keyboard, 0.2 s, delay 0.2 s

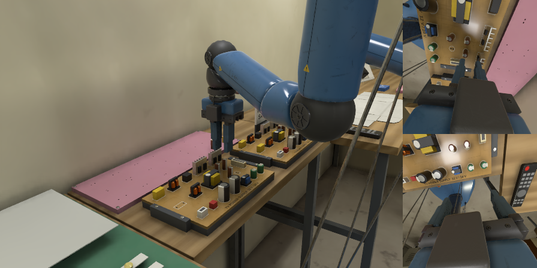R 364 288 950, 0 100 0, 61 0 79, 94. L 44 313 788, 0 100 0, -79 0 61, 24. Camera 382, -1 34 94, 100 4 0

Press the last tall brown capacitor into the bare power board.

L> a7 f4 w50
